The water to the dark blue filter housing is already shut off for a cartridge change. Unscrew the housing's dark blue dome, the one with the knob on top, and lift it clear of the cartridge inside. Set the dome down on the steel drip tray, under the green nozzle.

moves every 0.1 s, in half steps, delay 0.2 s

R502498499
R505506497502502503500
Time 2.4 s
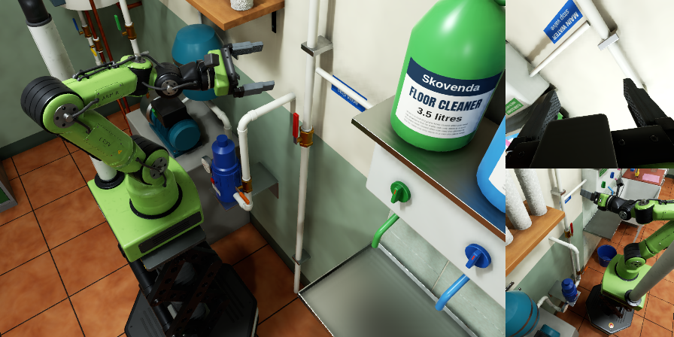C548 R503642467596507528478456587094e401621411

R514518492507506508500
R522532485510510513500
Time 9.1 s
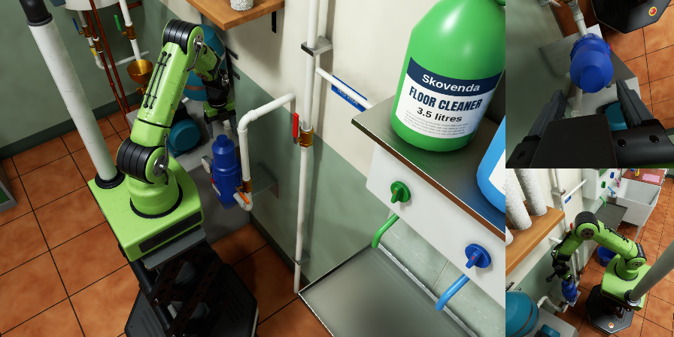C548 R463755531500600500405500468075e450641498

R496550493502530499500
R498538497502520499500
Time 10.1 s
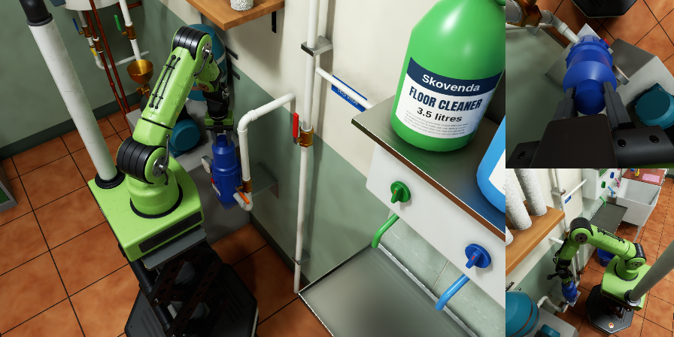C548 R462767530500600500400500504039e454649502

R498496497500486500500
R498496497500472500500
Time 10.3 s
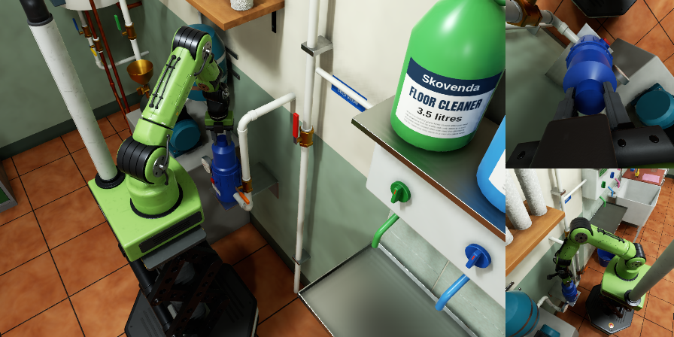C548 R462767530500600500400500504039e454649502

R499496498500450500500
R499496498500430500500e486498508
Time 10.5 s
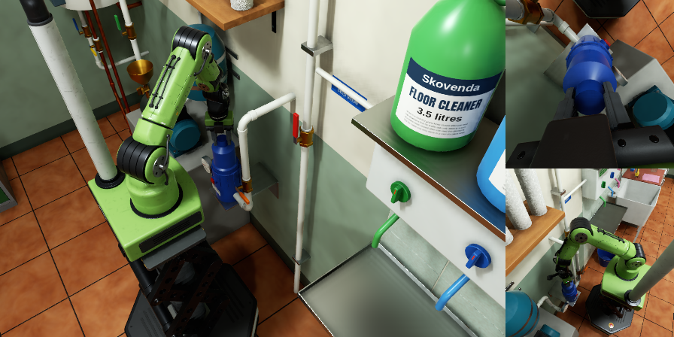C548 R462767530500600500400500498039e454649502

R499496498500412500500
R499496498500398500500
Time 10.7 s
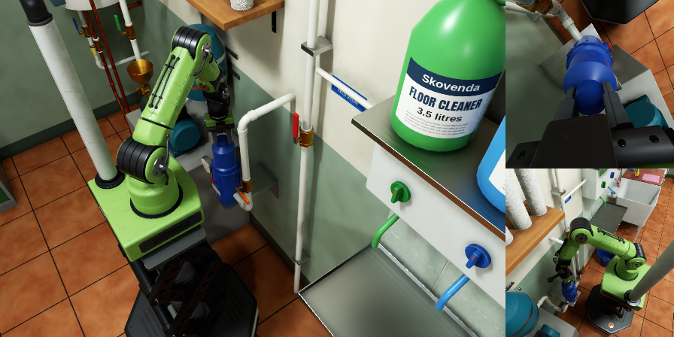C548 R462766530500600500403500476037e454649502

R499496498500390500500
R499496498500390500500
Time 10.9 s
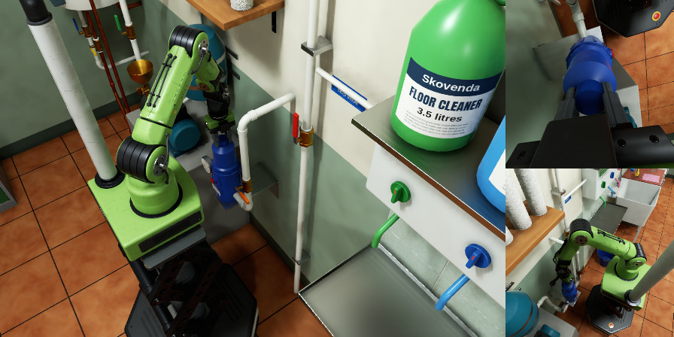C548 R462766530500600500417500445037e452649503

R499496498500392500500
R499496498500394500500
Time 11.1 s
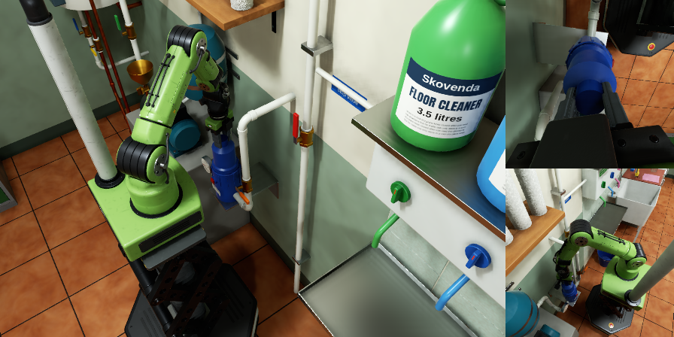C548 R462766530500600500447500415037e451649504

R499496498500394500500
R499496498500392500500
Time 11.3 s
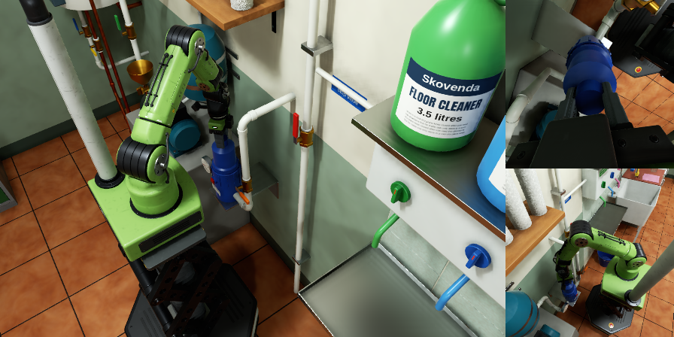C548 R462766530500600500475500403037e449649504

R499496498500392500500
R499496498500392500500
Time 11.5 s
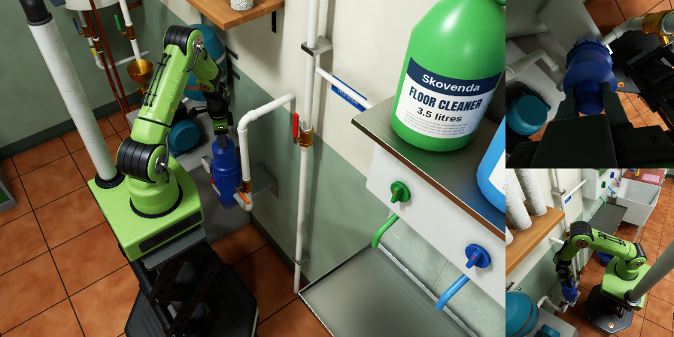C548 R462766530500600500515500401037e448649505

R499496498500392500500
R499496498500394500500e483502507
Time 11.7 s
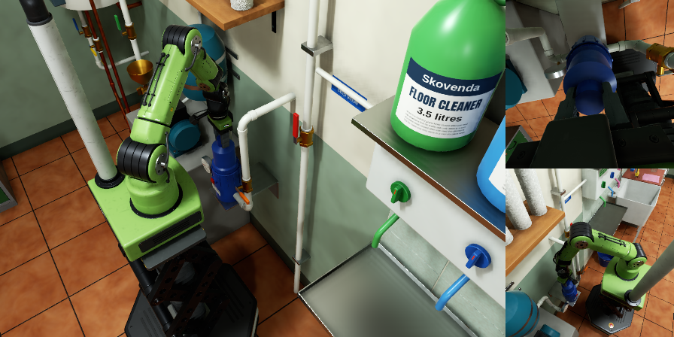C548 R462766530500600500562500421037e447649505

R499496498500394500500
R499496498500392500500
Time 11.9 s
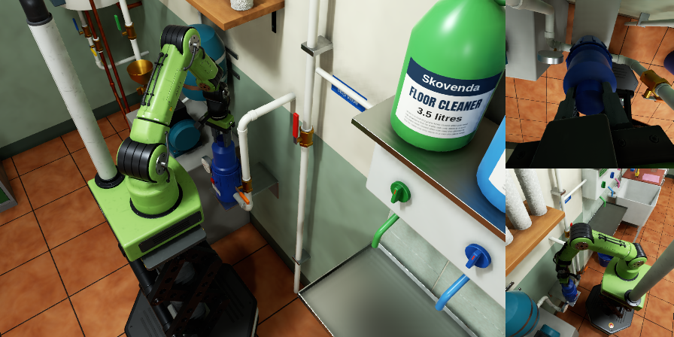C548 R462766530500600500588500452037e446649506

R499496498500392500500
R499496498500394500500
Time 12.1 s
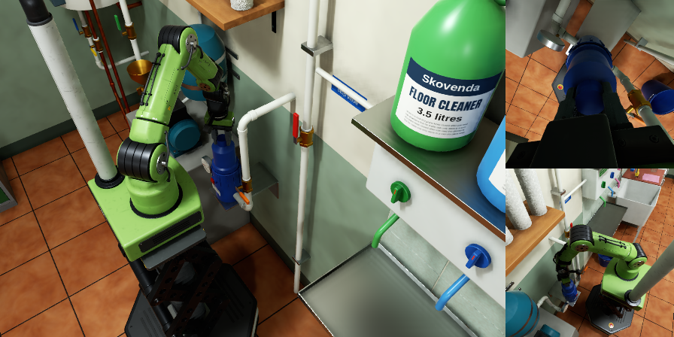C548 R462766530500600500600500491037e444649506

R499494498500392500500
R499494498500392500500
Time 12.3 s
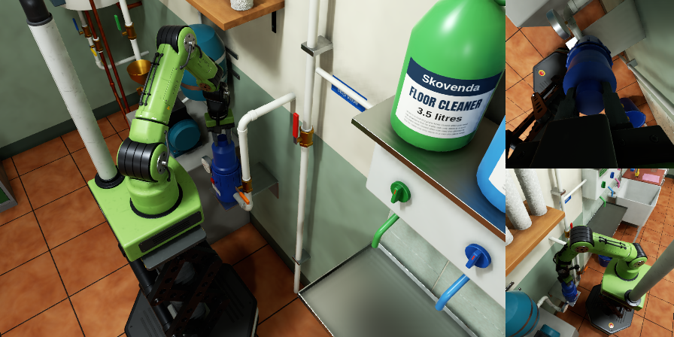C548 R462766530500600500595500531037e443649507

R499494498500394500500
R499494498500394500500
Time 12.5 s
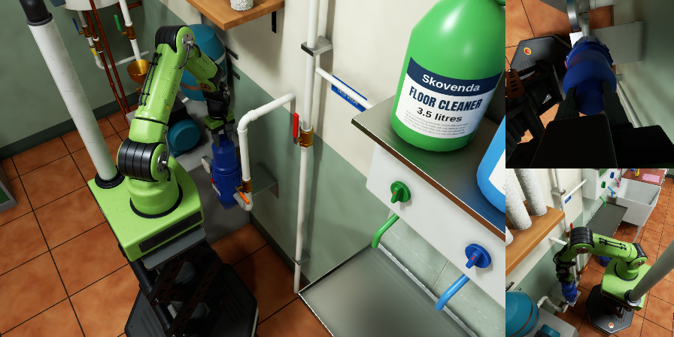C548 R462766530500600500574500567037e442649507

R499494498500392500500e482506508
R499496498500394500500
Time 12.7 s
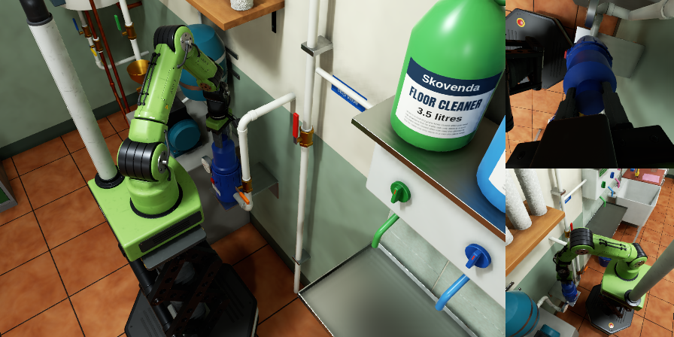C548 R462766530500600500551500586037e441649508

R499496498500402500500
R499496498500416500518
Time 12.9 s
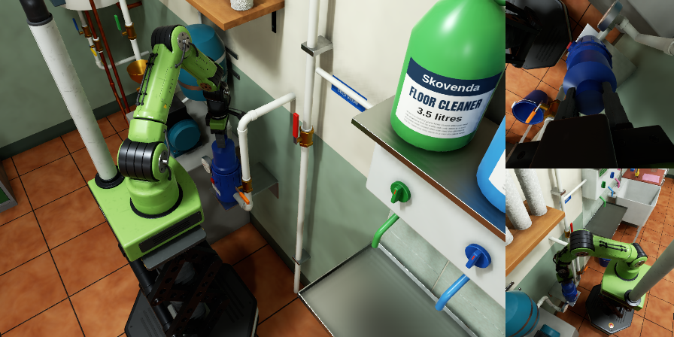C548 R462766530500600500502500600037e439650509

R499496498500434500500
R498496497500454500500
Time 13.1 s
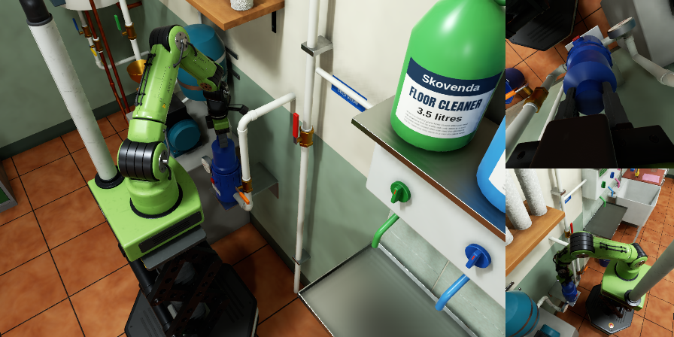C548 R462766530500600500467500595037e438650509

R498496497502476499500
hold
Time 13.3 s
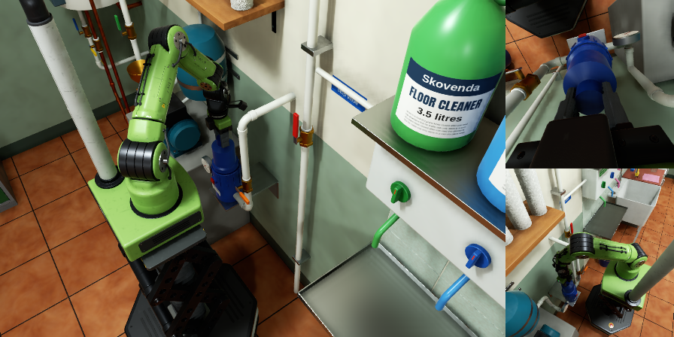C548 R462766530500600500447500585037e437651510

hold
hold
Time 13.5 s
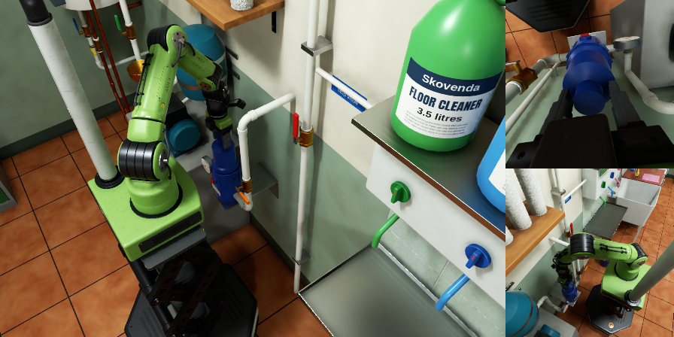C548 R461765530500600500441500581055e437651510

R501498497
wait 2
R501498497500530500500
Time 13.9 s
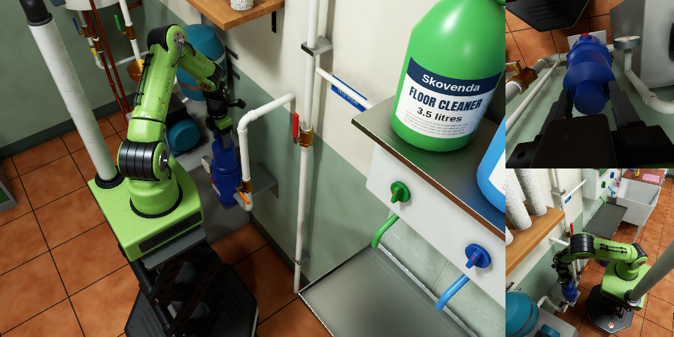C548 R462765530500600500442500581055e437651510

R501498497500560500500
R499498498500580500500
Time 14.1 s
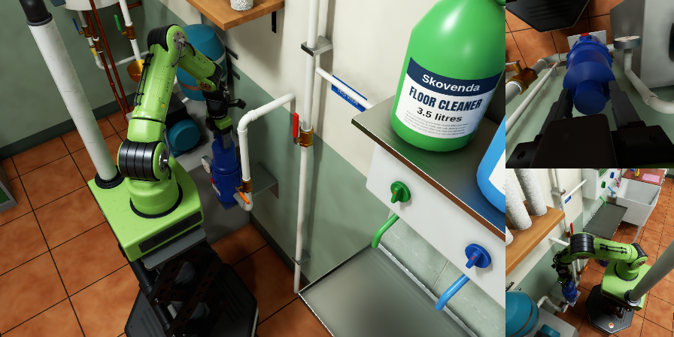C548 R462766530500600500444500583055e437651510

R499498498500590500500
R499496498500596500500
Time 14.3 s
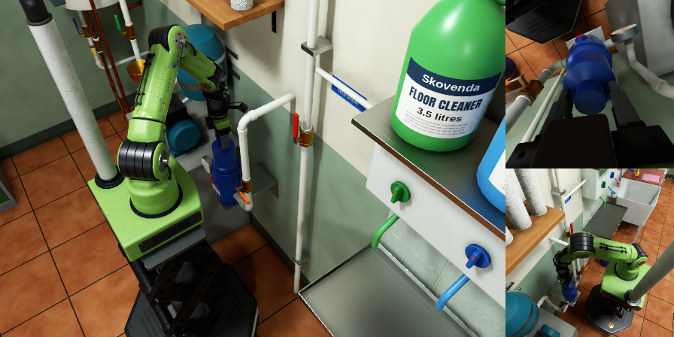C548 R462766530500600500468500595055e438650509

R501496497500598500500
R498496497500596500500
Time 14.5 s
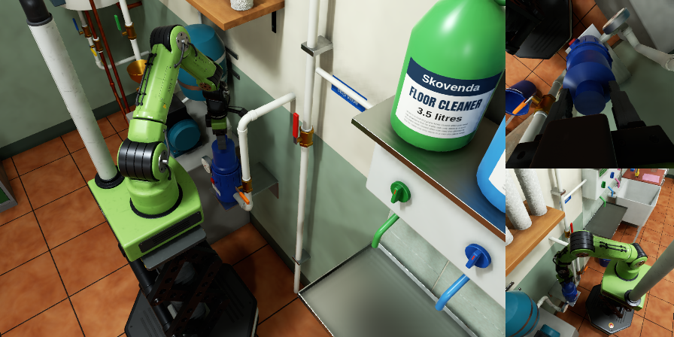C548 R462766530500600500504500600055e439650509

R498498497500596500500
R501498497500598500500
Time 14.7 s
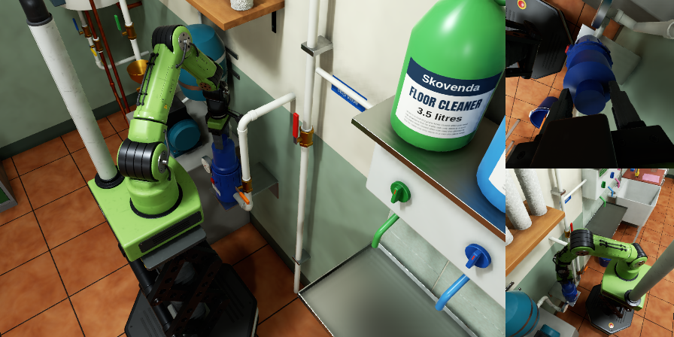C548 R462766530500600500540500592055e440650508

R499498498500598500500
R499498498502598499500e503500498
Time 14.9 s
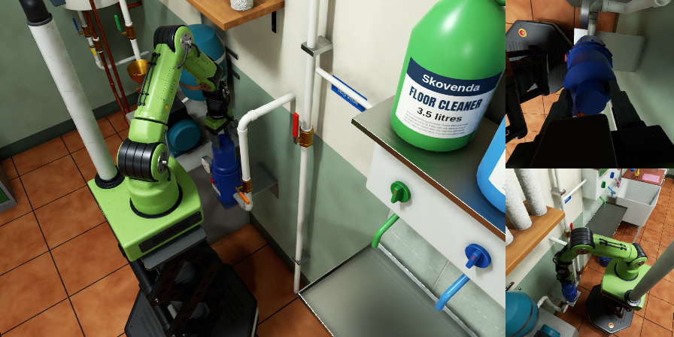C548 R462766530500600499570500571055e441649508

R499498498502596499500
R498496497500596500500
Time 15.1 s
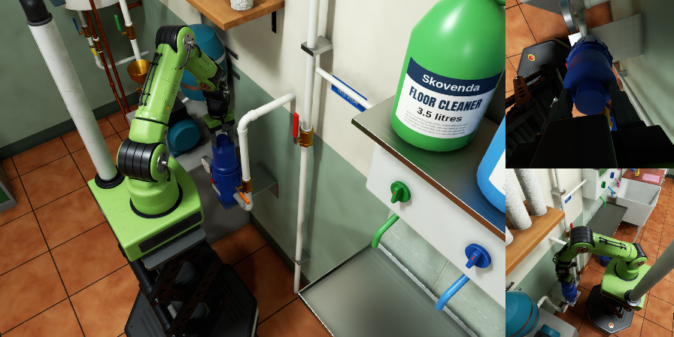C548 R462766530500600500591500540055e443649507

R501496497503592501500
R502498499513558499500
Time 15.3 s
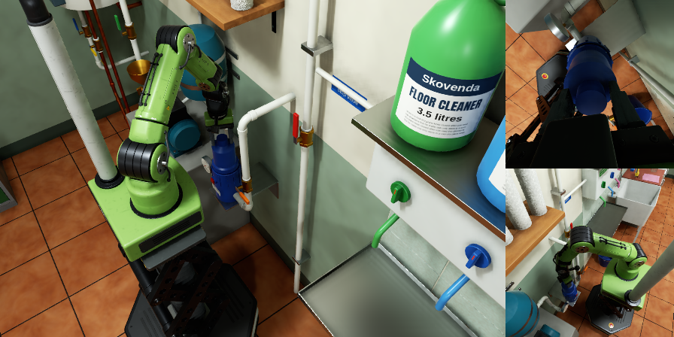C548 R462766530500600500600500505055e443649507

R502498499524524493500
R499496498529510490500
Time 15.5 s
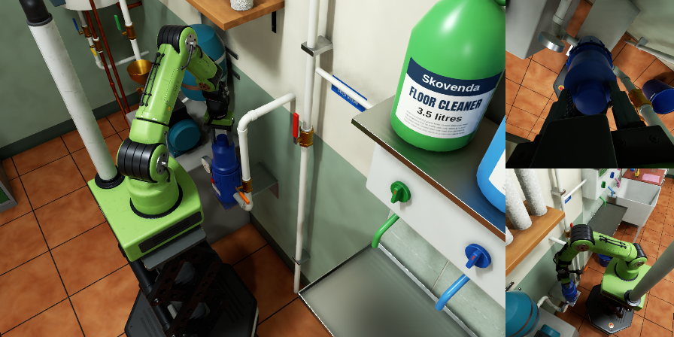C548 R462765530500600501598500479055e444648506

R497494499531506489500
R500494500531506489500
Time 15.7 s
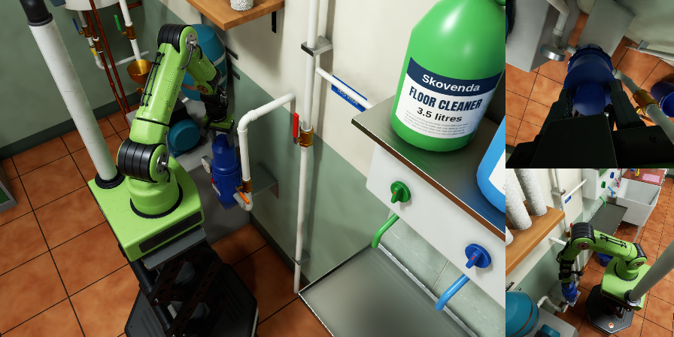C548 R462766530504599512595500468055e445647505

R502494499529508490500
R502494499529508490500
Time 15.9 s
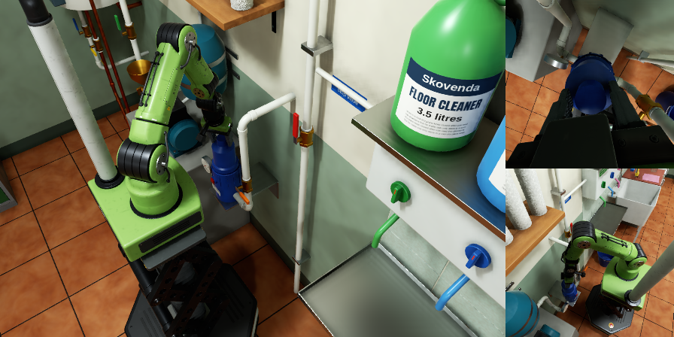C548 R462765531509597523594500466055e444646504

R500494500530506488493
R500494500529506486500
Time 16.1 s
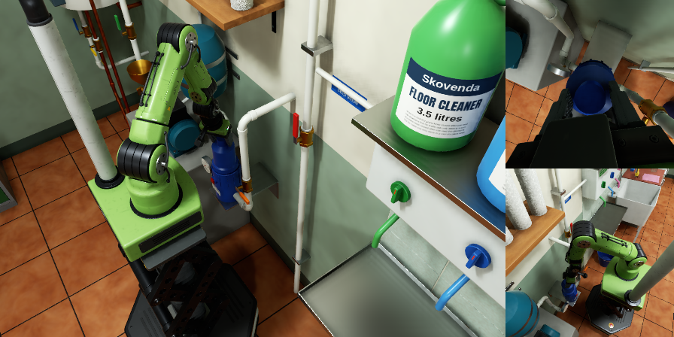C548 R462765531513594533593500462055e445646504

R500494500525506488500
R500494500517504493500
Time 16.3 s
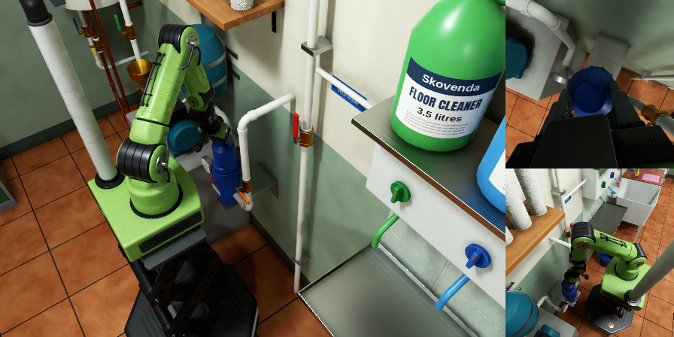C548 R462764531518589543592500460055e445647505

hold
R501498497
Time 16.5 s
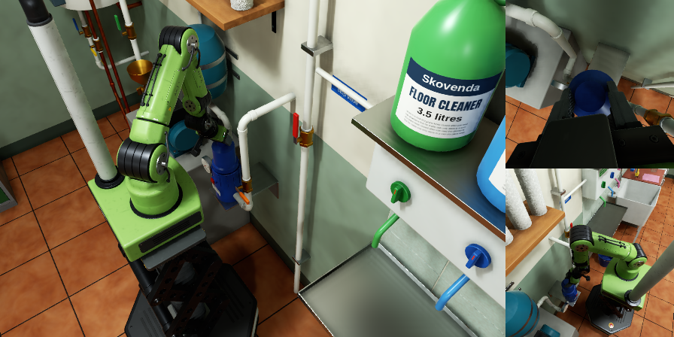C548 R462764531523584549591500458048e445650506

R501498497500500500460
R501498497500500500460
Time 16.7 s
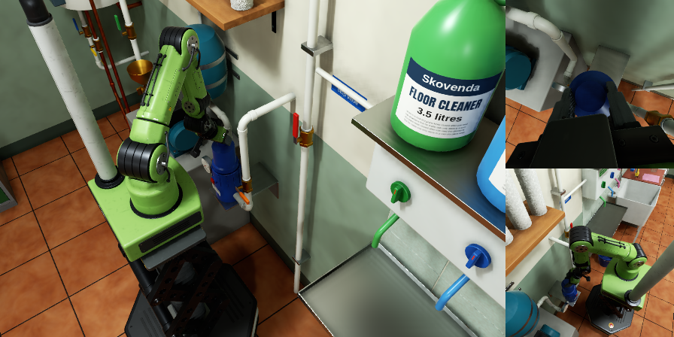C548 R462764531523583550591500458048e445650507

R499498498502500499490
R499498498502500499490
